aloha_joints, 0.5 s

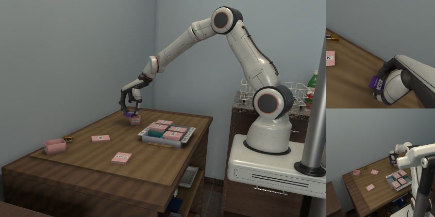R joints 21 31 93 15 24 -35, 733 -210 95, -1 0 -100, 99 -16 -1, 40, tips 22 35 177, 33 95 178, 9 95 178, -14 59 84, -30 58 76. Torso joints 502. Base. Camera 153 1012 459, 30 -92 -25, -95 -32 4
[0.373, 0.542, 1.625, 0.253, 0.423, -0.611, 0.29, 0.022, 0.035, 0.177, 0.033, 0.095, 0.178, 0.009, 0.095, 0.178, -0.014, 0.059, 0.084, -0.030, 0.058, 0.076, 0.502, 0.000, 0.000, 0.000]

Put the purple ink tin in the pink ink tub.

[0.128, 0.542, 1.623, -0.376, 0.413, 0.278, 0.18, 0.021, 0.039, 0.176, 0.034, 0.093, 0.177, 0.009, 0.093, 0.177, -0.014, 0.059, 0.084, -0.030, 0.058, 0.076, 0.502, 0.000, 0.000, 0.000]
